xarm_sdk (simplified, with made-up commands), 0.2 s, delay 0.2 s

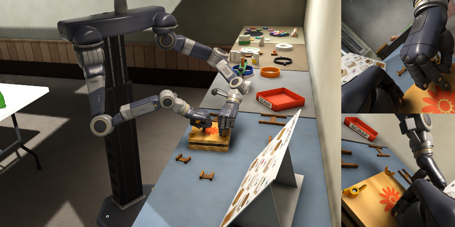R 439 118 919, 16 21 -97, 59 76 26, 0, tips 21 44 80, 18 42 122, 6 44 75, -10 40 66, -22 38 60. L 531 127 934, 13 -32 -94, -35 87 -34, 0, tips 21 -44 80, 17 -49 125, 6 -44 74, -10 -40 67, -22 -39 60. Base. Camera 1378 -848 1658, -70 57 -44, 65 76 -5
right.set_servo_cartesian([438.7, 117.9, 919.4, 164.9, -0.3, 142.4])
right.set_gripper_position(0)
right.move_thumb(21.1, 44.0, 80.2)
right.move_index(18.3, 41.8, 121.9)
right.move_middle(5.9, 43.8, 74.5)
right.move_ring(-10.1, 40.3, 66.3)
right.move_little(-22.3, 38.4, 59.8)
left.set_servo_cartesian([530.8, 127.1, 933.9, -159.9, 0.0, -158.1])
left.set_gripper_position(0)
left.move_thumb(21.1, -43.9, 80.5)
left.move_index(17.0, -49.1, 124.9)
left.move_middle(6.0, -43.7, 74.4)
left.move_ring(-10.4, -40.4, 66.5)
left.move_little(-22.4, -38.9, 60.0)
base.move(0.0, 0.0, 0.0)

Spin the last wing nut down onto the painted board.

right.set_servo_cartesian([439.4, 115.1, 905.8, 166.1, 0.1, 142.3])
right.move_thumb(21.4, 44.4, 80.7)
right.move_index(15.7, 43.9, 122.9)
right.move_middle(5.8, 44.0, 74.7)
right.move_ring(-10.2, 40.6, 66.3)
right.move_little(-22.3, 38.9, 60.2)
left.set_servo_cartesian([530.0, 137.6, 932.3, -159.9, 0.0, -158.0])
left.move_thumb(21.7, -44.4, 80.6)
left.move_index(17.0, -48.1, 124.9)
left.move_middle(5.9, -43.2, 74.6)
left.move_ring(-10.3, -40.4, 66.5)
